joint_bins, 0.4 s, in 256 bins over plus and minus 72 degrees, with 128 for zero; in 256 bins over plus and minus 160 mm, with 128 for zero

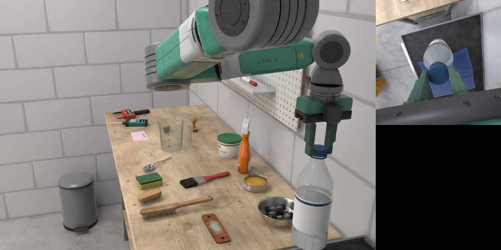R joints -21 67 102 139 -66 -100 61, 182 -236 420, 0 0 -100, 0 -100 0, 36. Torso joints 570. Base. Camera -551 244 783, 91 -22 -35, -24 -97 -1

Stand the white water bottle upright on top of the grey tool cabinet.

128 130 142 123 137 141 129 62 128 128 128 128
